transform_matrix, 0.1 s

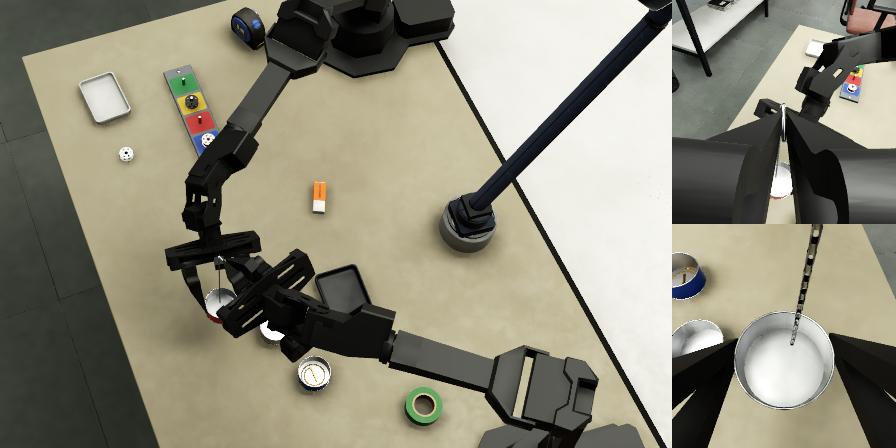R 478 64 899, 4 71 -71, 100 2 8, 54. L 468 93 1097, 36 -77 -53, -90 -43 1, 2. Camera 612 678 2445, -21 -40 -89, -95 29 9
right matrix: -0.068 0.997 0.044 0.478 0.707 0.017 0.707 0.064 0.704 0.079 -0.706 0.899; gripper: 0.054
left matrix: 0.236 -0.902 0.362 0.468 -0.471 -0.432 -0.769 0.093 0.850 0.011 -0.527 1.097; gripper: 0.002

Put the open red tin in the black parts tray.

right matrix: -0.066 0.997 0.044 0.478 0.708 0.015 0.707 0.064 0.704 0.078 -0.706 0.899; gripper: 0.049
left matrix: 0.237 -0.900 0.365 0.466 -0.480 -0.435 -0.762 0.093 0.845 0.005 -0.535 1.074; gripper: 0.001
